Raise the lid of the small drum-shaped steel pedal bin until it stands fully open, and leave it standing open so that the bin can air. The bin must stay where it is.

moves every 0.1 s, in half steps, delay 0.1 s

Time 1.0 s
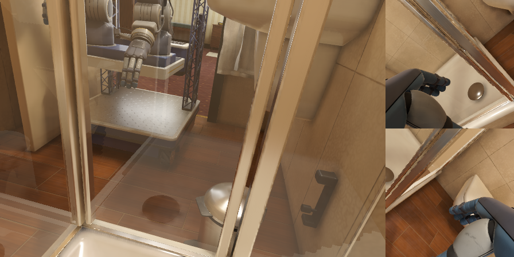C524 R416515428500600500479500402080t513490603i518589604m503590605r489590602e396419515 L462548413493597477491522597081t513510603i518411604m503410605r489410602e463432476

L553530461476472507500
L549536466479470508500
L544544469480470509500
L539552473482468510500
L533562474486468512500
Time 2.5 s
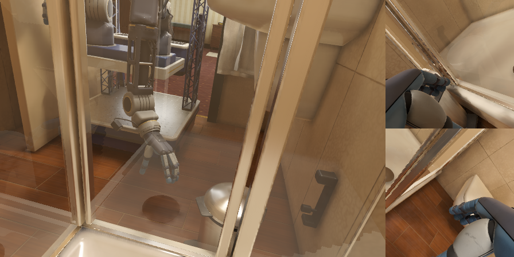C524 R416515428500600500479500402080t513490603i518589604m503590605r489590602e396419515 L485604388500594465417520552081t513510603i518411604m503410605r489410602e464487441

L501508497
hold
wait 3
L500496500
hold
L501496502
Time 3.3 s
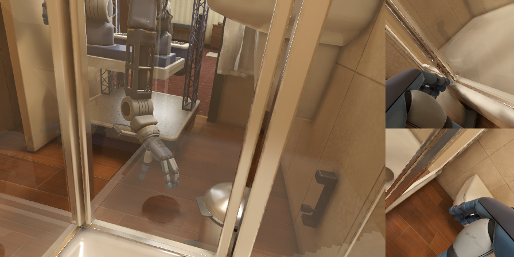C524 R416515428500600500479500402080t513490603i518589604m503590605r489590602e396419515 L485604388501594465417520552081t513510603i518411604m503410605r489410602e464488441

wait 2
L500498500
Lt506497501i500497499m500499500
Lt531478501i501492497m500492499r500497499
Lt548452489i503480488m500478494r499490496
Lt542431472i504474481m500472489r497477488
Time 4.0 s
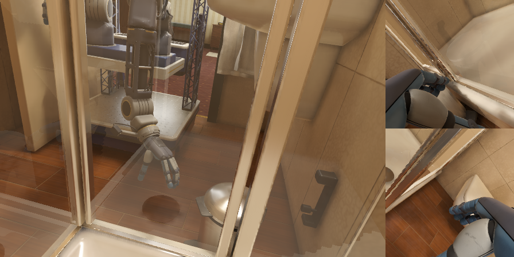C524 R416515428500600500479500402080t513490603i518589604m503590605r489590602e396419515 L485604388501594465417520552076t543490604i519403601m503400604r489406601e464488441

Lt509426461i504477481m500476486r496474483
Lt488448469i502486487m500483487
Lm500490491r498491491
Lt489491496r499496496
Lt495496499i500497496
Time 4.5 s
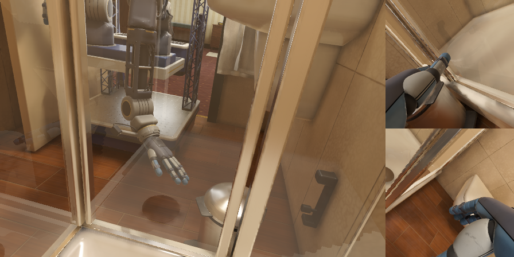C524 R416515428500600500479500402080t513490603i518589604m503590605r489590602e396419515 L485604388501594465417520552026t551415564i522381584m503372587r485378582e464488441

L500506500t495497500
L502522499
L504542499t498498499r500500499
L509562499e513562494
L510570498t501500499r500500499
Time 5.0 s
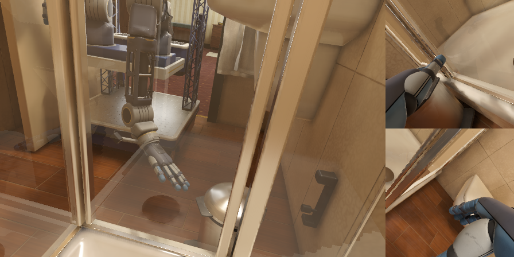C524 R416515428500600500479500402080t513490603i518589604m503590605r489590602e396419515 L486613387501594465417520552024t547413563i522381584m503372586r485379582e465497440

L510568498501500502500t499499500
L515556494
L524544493t499500500
L530526494t501500500
L533510494t501500500
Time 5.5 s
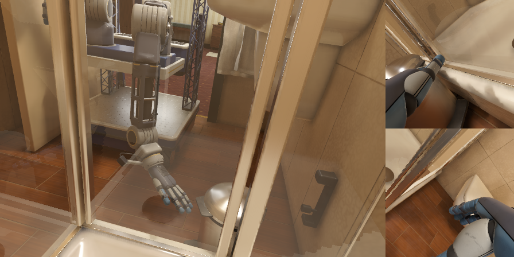C524 R416515428500600500479500402080t513490603i518589604m503590605r489590602e396419515 L491627386500594466417519552024t546413562i522381584m503372586r485378581e468511440

L530500494
L524494493
L519490496t501500500
L513486498t501500500r500501501
L510480498499500498500r500500501
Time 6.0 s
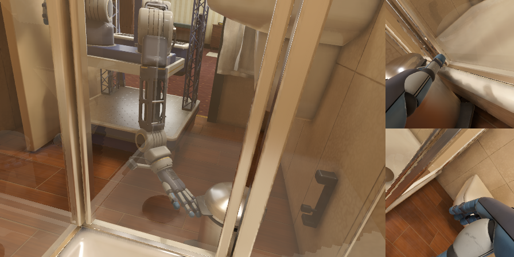C524 R416515428500600500479500402080t513490603i518589604m503590605r489590602e396419515 L497627384500594466417519552024t548413562i522381584m503372586r486380583e472511440

L506478498501500497500t499500500
R498498501 L504474499501498494500r499499499
L502468499502498492500r499499498
L504460499504498488500
L509450503505496487500r499497497
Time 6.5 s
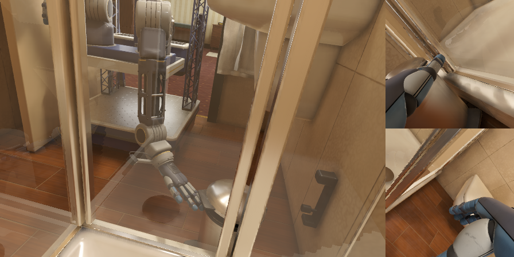C524 R416515428500600500479500402080t513490603i518589604m503590605r489590602e396419515 L498619384506594467418523552024t547413562i522381583m503372586r485380584e469505440

L517440503505496482500i501498497r499497497
L527434503507496478500r499497497
L533434506507496478500r500498497
R501498502 L543436509506496477500
L551442511506496477500r501501501e498470504
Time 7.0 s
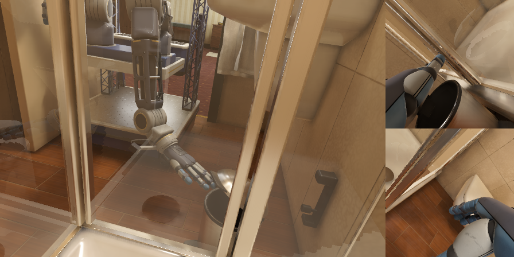C524 R416515428500600500479500402080t513490603i518589604m503590605r489590602e396419515 L507603385525593473421535550024t547413562i523381583m503372586r485379584e463494440

L554448511507494478500r500497496
L561454514507494478500
L562460513505496479500r498495493
L566468515505496479500
L569474515505496479500r498496493
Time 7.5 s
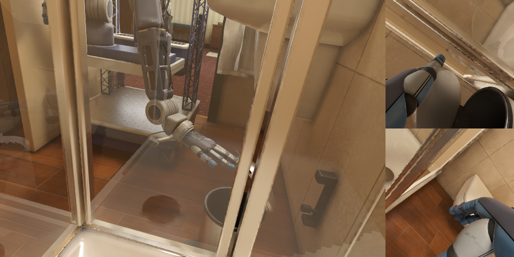C524 R416515428500600500479500402080t513490603i518589604m503590605r489590602e396419515 L524592389543588480427547549024t547413562i523381583m503372586r486380584e464490441

L567480516505496482500r498496493
L565486516505496482500r498496494
L559490515504496485500r498497494
L554494514504496488500r499498495
L547496511502498489500r499500498
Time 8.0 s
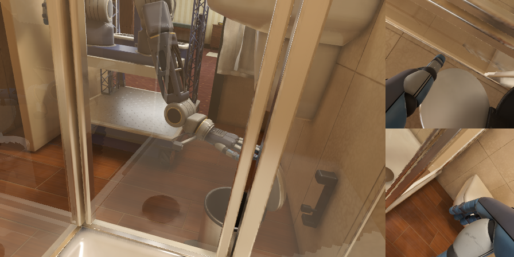C524 R416515428500600500479500402080t513490603i518589604m503590605r489590602e396419515 L541588393557581485433556549024t547413562i523381583m503372586r485377581e469493440

L537500508502498489500r499498495
L532500507502498492500r500500497
L527502508501498494500r500499497
L525500507501500494500r500501500
L521500505501500494500r500501502
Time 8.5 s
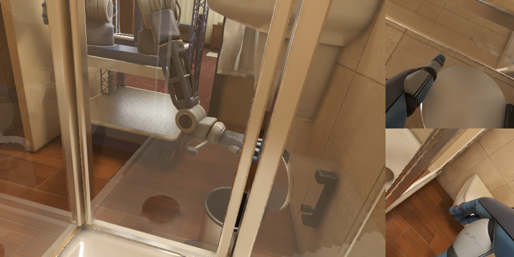C524 R416515428500600500479500402080t513490603i518589604m503590605r489590602e396419515 L550589395563577487437560549024t547413562i523381583m503372586r485378580e472498440

L512500504r501502503
Lr500501501
L501498502r500501501
Lr499500501
Lr499500500
L494498502i500499498r499501501
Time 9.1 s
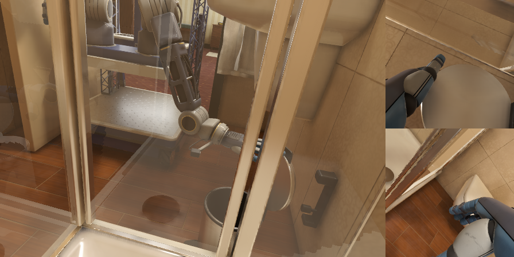C524 R416515428500600500479500402080t513490603i518589604m503590605r489590602e396420515 L551589395564576488438561550024t547413562i523381583m503372586r486378581e473499440

L486496505r498501501
L470490506i500498497r499500501
L458482510
L448470512
L441458514r501499499
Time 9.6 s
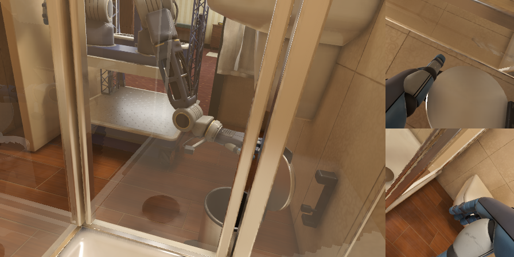C524 R416515428500600500479500402080t513490603i518589604m503590605r489590602e396420515 L544587397564576488438560550024t547413562i522381584m503372586r485378582e467494440

L440452515
L440448515r500499498
L448448512
L456452511e473448514
L467462508r500499499e484460511
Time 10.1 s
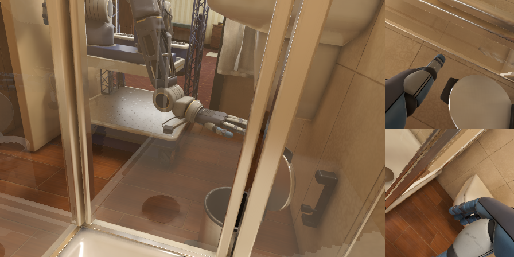C524 R416515428500600500479500402080t513490603i518589604m503590605r489590602e396419515 L528573401564576487438560550024t547413562i522381583m503372586r485379583e456479443

L477472506r500499499
L488484504r500499498
Lr500498498
hold
Lr500499498
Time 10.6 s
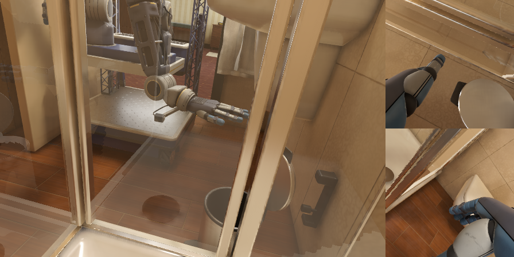C524 R416515428500600500479500402080t513490603i518589604m503590605r489590602e396419515 L525569401564576488438560550024t547413562i522381583m503372586r485378582e455475444

Lr500499498
hold
Lr500499499
Lr500498498
Lr500499498
Lr500498498
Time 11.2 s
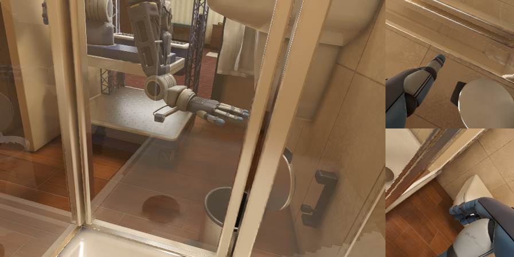C524 R416515428500600500479500402080t513490603i518589604m503590605r489590602e396419515 L525569401564576488438560549024t547413562i522381583m503372586r485378582e455475444

Lr500500499
hold
Lr500501501
Li500499498
hold
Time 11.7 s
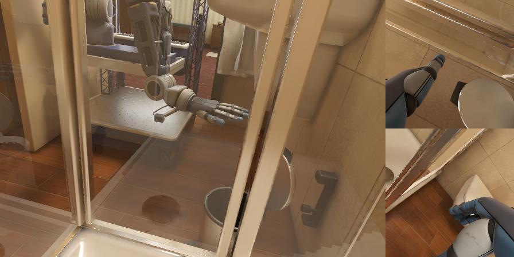C524 R416515428500600500479500402080t513490603i518589604m503590605r489590602e396419515 L525569401564576488438560549024t547413562i522380583m503372586r485378582e455475444

hold
hold
hold
hold
hold
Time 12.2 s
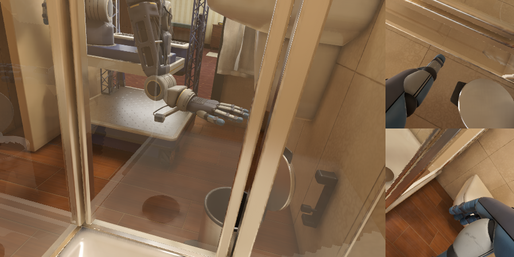C524 R416515428500600500479500402080t513490603i518589604m503590605r489590602e396419515 L525569401564576488438560549024t547413562i522381584m503372586r485379582e455475444

done
